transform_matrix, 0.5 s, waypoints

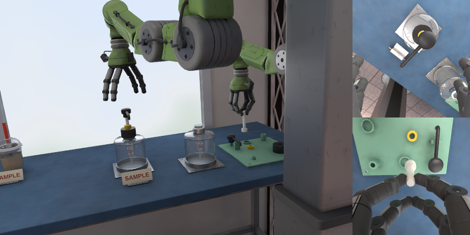R 609 -169 142, 1 0 -100, 0 100 0, 7, tips 19 -12 146, 18 11 147, -18 6 146, -18 -4 146. L 520 318 286, 0 0 -100, 65 -76 0, 126, tips 18 74 147, 18 -74 147, -18 -74 147, -18 74 147. Base. Camera -458 411 424, 94 -25 -24, -28 -96 -7
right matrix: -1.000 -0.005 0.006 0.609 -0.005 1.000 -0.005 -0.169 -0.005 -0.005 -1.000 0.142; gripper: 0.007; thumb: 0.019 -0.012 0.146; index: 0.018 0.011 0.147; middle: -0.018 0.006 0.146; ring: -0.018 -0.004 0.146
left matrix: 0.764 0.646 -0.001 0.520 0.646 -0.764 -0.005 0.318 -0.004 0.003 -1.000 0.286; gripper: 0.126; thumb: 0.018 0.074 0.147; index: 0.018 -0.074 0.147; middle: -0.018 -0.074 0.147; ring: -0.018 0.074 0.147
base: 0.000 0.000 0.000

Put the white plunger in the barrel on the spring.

right matrix: -1.000 -0.004 -0.001 0.544 -0.004 1.000 -0.005 -0.003 0.001 -0.005 -1.000 0.233; gripper: 0.000; thumb: 0.019 0.000 0.142; index: 0.018 -0.007 0.139; middle: -0.018 -0.008 0.138; ring: -0.018 0.010 0.138
left matrix: 0.764 0.646 -0.001 0.520 0.646 -0.764 -0.005 0.318 -0.003 0.003 -1.000 0.286
